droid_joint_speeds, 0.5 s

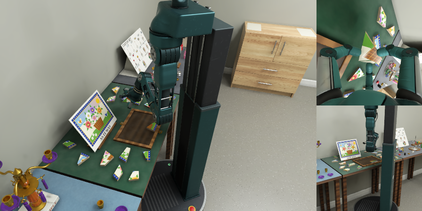R joints 87 -6 121 27 -108 30, 161 -355 91, 15 -66 -74, -50 -69 52, 41, tips 0 -30 137, 25 14 137, -24 14 137. Torso joints 677. Base. Camera 421 785 952, -29 -73 -62, -93 36 2

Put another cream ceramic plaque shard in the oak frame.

[-0.51, -0.34, 0.31, -0.85, 0.09, -0.94, 0.82, 0.000, 0.000, 0.000, 0.000, 0.000, 0.000, 0.000, 0.000, 0.000, 0.000, 0.000, 0.000, 0.000]
